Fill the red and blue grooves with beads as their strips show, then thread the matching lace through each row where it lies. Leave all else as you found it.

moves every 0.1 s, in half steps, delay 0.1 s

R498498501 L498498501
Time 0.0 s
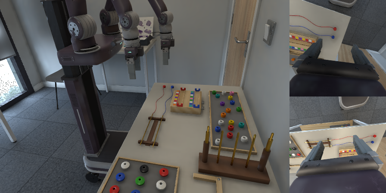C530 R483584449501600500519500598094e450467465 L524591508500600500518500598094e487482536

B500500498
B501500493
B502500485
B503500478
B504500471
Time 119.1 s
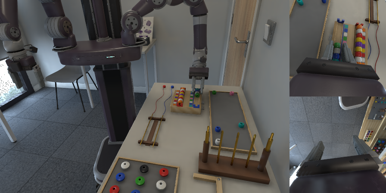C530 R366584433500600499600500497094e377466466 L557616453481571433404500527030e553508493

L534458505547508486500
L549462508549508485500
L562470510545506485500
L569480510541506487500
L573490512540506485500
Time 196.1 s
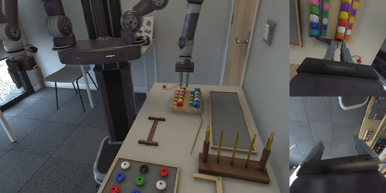C530 R366583433500600499600500497094e377466467 L544617476494597478404500526022e551492489

L467460394475500508500
L463472380475500508500
L462484374475500508500
L466494385475500508500
L471500408475500505500
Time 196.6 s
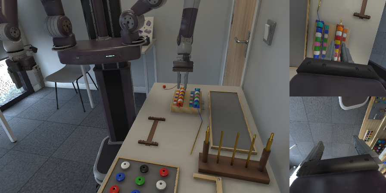C530 R366584433500600499600500497094e377466467 L536608448488590458404500527022e545487472

L479504433479500503500
L487508459484500505500
L493508481490500503500
L496506493
L499502498
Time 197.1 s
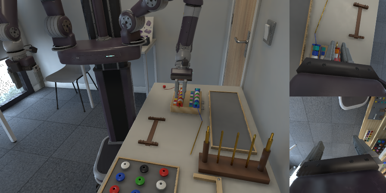C530 R366584433500600499600500497094e377466467 L531610432484582446404499527022e544494462

hold
hold
hold
L497514495
L494530490
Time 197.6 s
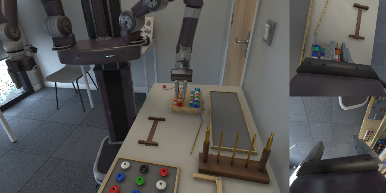C530 R366584433500600499600500497094e377466466 L531611431485582445404500527022e545494462

L493536488
L495532491
L498522497
L497514499
hold
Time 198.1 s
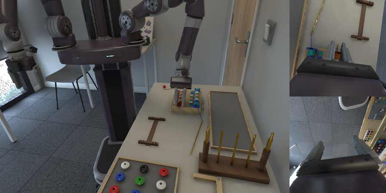C530 R366584433500600499600500497094e377466467 L531619429484582445404500527022e546503457

hold
hold
L499500503500500500478
hold
hold
hold
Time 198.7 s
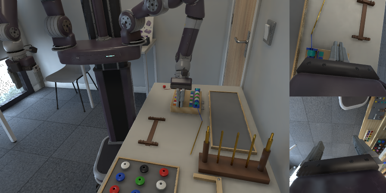C530 R366584433500600499600500497094e377466466 L531620428485582445404500527003e547504457

L497500502
L493498492
L490498480
L487498463
L485496448
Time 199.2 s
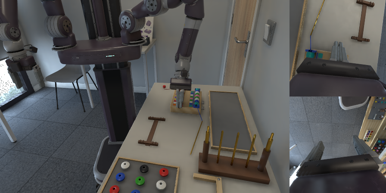C530 R366584433500600499600500497094e377466467 L530620426484582445404500527003e545504455

L481496437
L479496431
L478498429
L478498429
L478498429
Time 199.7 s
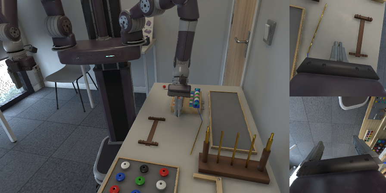C530 R366584433500600499600500497094e377466467 L525620409484582445404500527003e534503441

L478496429
L477496427
L478498429
L480498428
L480500428
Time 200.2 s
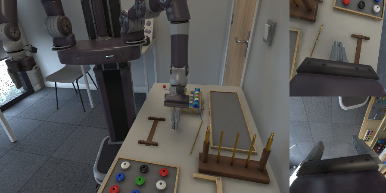C530 R366584433500600499600500497094e377466467 L519620388484582445404500527003e522504431

L479510431497498499500
L480520435496500500500
L486526453496500500500
L492528472
L497524488
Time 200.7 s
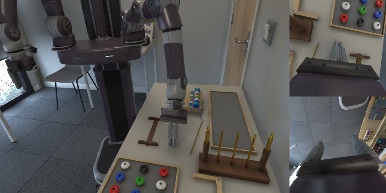C530 R365584433500600499600500497094e377466467 L514624370484581444404500527003e514512424

L499516498
L499508503
hold
L498500501
hold
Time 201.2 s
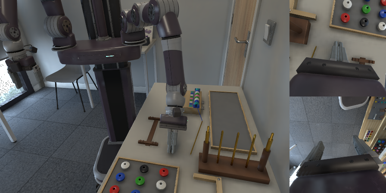C530 R366584433500600499600500497094e377466467 L514628368484581443404500526003e514516422

hold
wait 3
L500498504
hold
hold
hold
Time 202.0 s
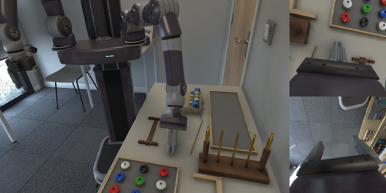C530 R366584433500600499600500497094e377466467 L514629368484581443404500526003e514517422

L501498502500500500511
hold
hold
L498496501
L499490503
L500476507
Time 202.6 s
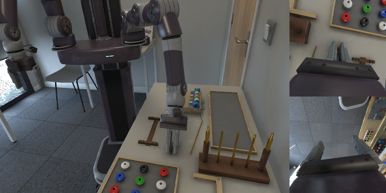C530 R366584433500600499600500497094e377466467 L514628368484581443404500526014e514517422

L504458519
L513440537
L522430559502500499500
L527430580504500500500
L532434595504502500540
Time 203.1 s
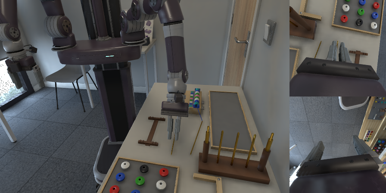C530 R365584433500600499600500497094e377466467 L517616376485581443403500526014e516504427

L533440602504502500540
L535446605504500500540
L536452607504500500540
L537456608504500500540
L536458611504500500540
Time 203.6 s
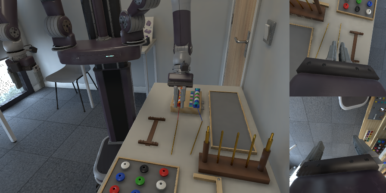C530 R366584433500600499600500497094e377466467 L526601403486583446404501526022e525485445

L537460613504502500540
L536464611504502500532
L537466613504500500500
L538468615504500500500
L534474603506500499500
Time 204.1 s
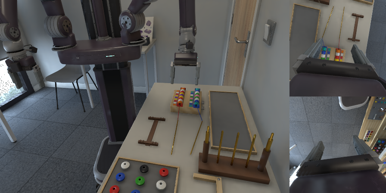C530 R366584433500600499600500497094e377466466 L536591433486584448404500526094e532474469

L528480586506500499500
L519486563
L511492542504500500500
L506496522
L503498510
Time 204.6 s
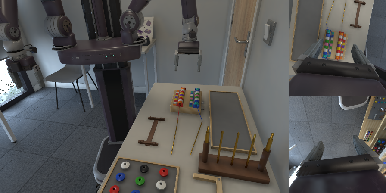C530 R366584433500600499600500497094e377466466 L543586453487586451404500526094e532470485

L500500504
L499500503
hold
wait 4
L497498499
hold
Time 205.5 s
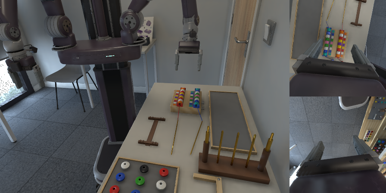C530 R366584433500600499600500497094e377466466 L544586454487587452404500526094e532470486

hold
hold
hold
hold
hold
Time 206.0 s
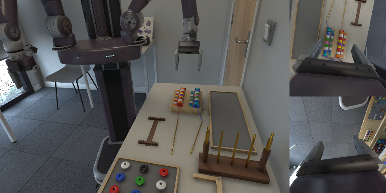C530 R366584433500600499600500497094e377466466 L544586454487587452404500526094e532470486

hold
hold
hold
hold
hold
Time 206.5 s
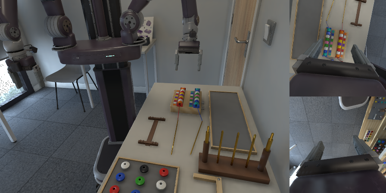C530 R366584433500600499600500497094e377466466 L544586454487587452404500526094e532470486

done
